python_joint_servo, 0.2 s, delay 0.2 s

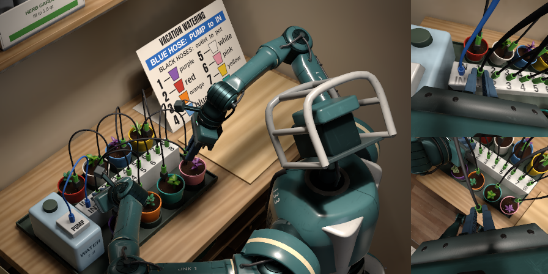R joints 120 35 -96 117 -80 73 48, 416 -52 252, 32 23 -92, 57 -82 0, 14. L joints 91 35 -103 96 -138 47 68, 626 90 114, 74 -25 -63, -30 -95 2, 14. Torso joints 373. Base. Camera -198 1008 1488, 34 -64 -69, -88 -48 1
right.servo_j([2.088, 0.619, -1.676, 2.044, -1.403, 1.275, 0.836])
right.gripper.move(0.014)
left.servo_j([1.585, 0.606, -1.793, 1.683, -2.409, 0.813, 1.195])
left.gripper.move(0.014)
torso.move(0.373)
base.move(0.000, 0.000, 0.000)

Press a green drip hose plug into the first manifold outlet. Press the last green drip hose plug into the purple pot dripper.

right.servo_j([2.084, 0.617, -1.678, 2.039, -1.405, 1.273, 0.831])
right.gripper.move(0.000)
left.servo_j([1.551, 0.597, -1.807, 1.663, -2.438, 0.799, 1.213])
left.gripper.move(0.000)
